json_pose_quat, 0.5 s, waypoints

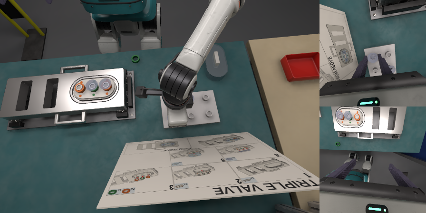R 300 -180 1119, 0 0 -100, 0 -100 0, 128. L 583 253 897, 0 0 -100, -99 -10 0, 40. Base. Camera 751 232 1476, -33 -4 -94, -3 100 -4
{"right": {"position": [0.300, -0.180, 1.119], "rotation": [0.000, -1.000, 0.000, 0.000], "gripper": 0.128}, "left": {"position": [0.583, 0.253, 0.897], "rotation": [0.001, 0.743, -0.670, 0.001], "gripper": 0.040}, "base": [0.000, 0.000, 0.000]}

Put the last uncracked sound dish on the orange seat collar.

{"left": {"position": [0.577, 0.231, 0.952], "gripper": 0.036}}
